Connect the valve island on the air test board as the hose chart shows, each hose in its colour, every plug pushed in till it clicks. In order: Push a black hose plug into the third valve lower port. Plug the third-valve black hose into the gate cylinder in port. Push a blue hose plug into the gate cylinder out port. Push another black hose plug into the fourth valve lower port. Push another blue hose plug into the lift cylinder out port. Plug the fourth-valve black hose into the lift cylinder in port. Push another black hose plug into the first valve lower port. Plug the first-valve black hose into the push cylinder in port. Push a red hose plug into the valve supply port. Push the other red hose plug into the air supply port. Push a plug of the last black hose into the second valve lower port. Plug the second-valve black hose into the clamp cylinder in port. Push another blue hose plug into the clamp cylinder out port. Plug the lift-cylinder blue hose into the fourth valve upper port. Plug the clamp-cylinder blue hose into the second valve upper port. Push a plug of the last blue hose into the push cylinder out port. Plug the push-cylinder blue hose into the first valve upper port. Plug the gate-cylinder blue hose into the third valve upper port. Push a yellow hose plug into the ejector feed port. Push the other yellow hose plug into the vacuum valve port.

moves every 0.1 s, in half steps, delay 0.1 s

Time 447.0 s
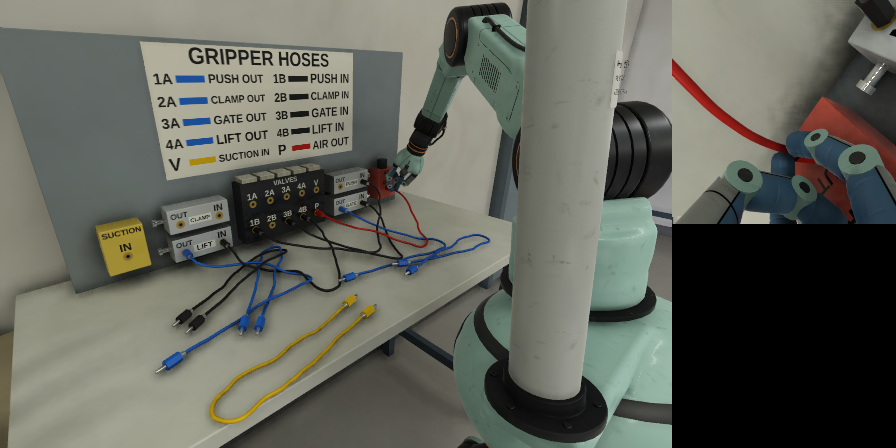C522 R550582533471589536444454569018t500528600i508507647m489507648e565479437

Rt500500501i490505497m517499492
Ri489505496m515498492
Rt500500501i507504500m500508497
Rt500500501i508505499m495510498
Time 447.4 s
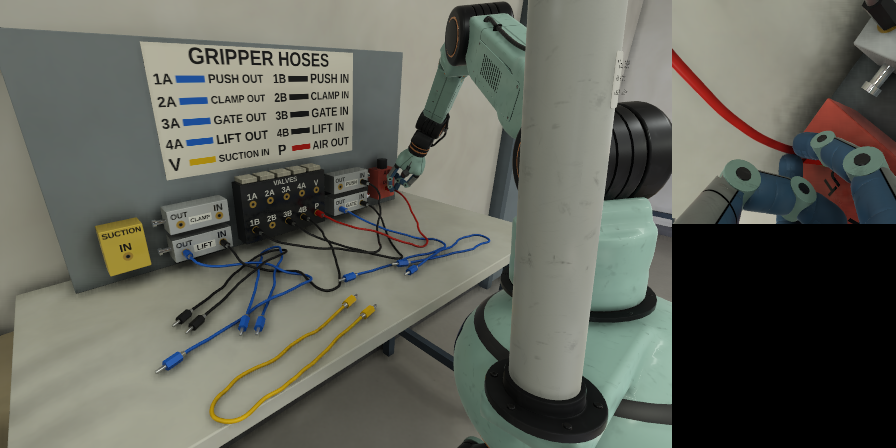C522 R551582532471589535444454569022t500528601i509511648m492511647e566479437

Ri508505499m494509498
Ri508505500m489508502
R498498501i502501501m483509505
Ri500498501m491499504
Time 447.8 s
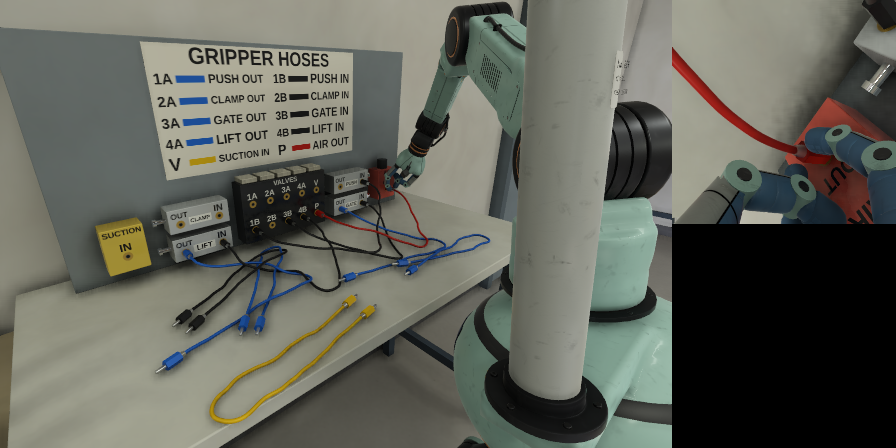C522 R551582532471589536444454569036t500528602i519516647m484520645e566479437

Rt500500499i500496500m498493501
R500500500i501496499m503491499
hold
Rt500500501
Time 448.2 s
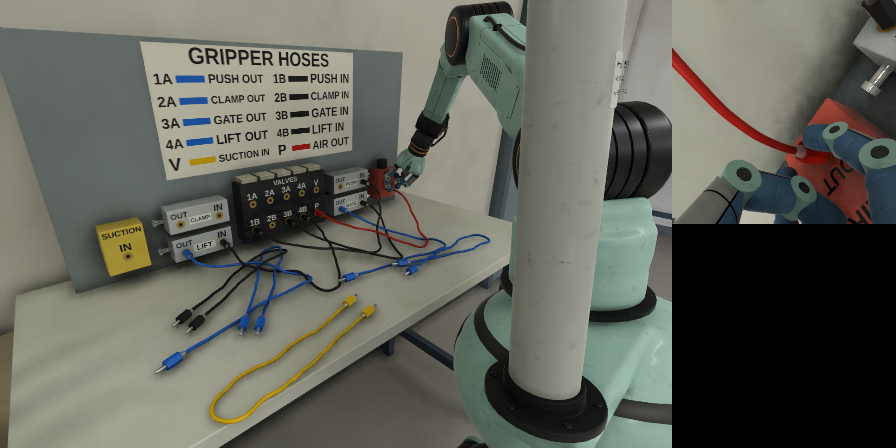C522 R551582532471589536444454569035t500528601i519512647m479514647e566479437

hold
Rm501499500
hold
R502496499
R508478491
R515456482
R523436474
